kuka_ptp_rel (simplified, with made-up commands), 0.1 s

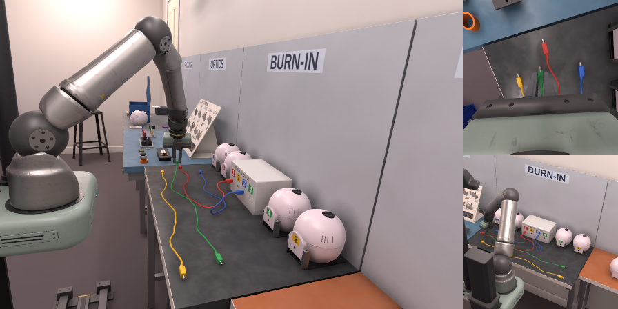R joints -17 43 35 104 -29 29 -15, 432 406 58, 5 25 -97, 98 -18 0, 11. Torso joints 505. Base. Camera 225 -768 425, 35 90 -27, 94 -34 7

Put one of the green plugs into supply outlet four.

PTP_REL {A1 2.14, A2 -2.45, A3 -0.20, A4 1.98, A5 1.58, A6 -0.25, A7 1.28}
GRIP(0.0)
